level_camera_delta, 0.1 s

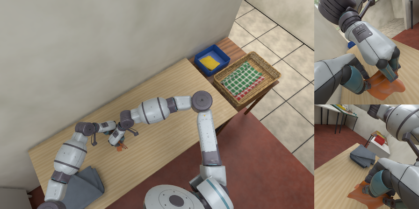R -302 1294 339, 0 100 0, -82 0 -57, 0, tips 21 47 154, 28 67 155, 9 66 156. L -355 1292 415, 0 100 1, -82 0 -57, 0, tips 22 -46 154, 28 -66 155, 3 -61 154. Base. Camera 1500, -3 90 43, 100 4 0

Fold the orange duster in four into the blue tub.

R500501500t505541481i501475488m498484492 L499501500t505462483i500524489m504512494 B501485500
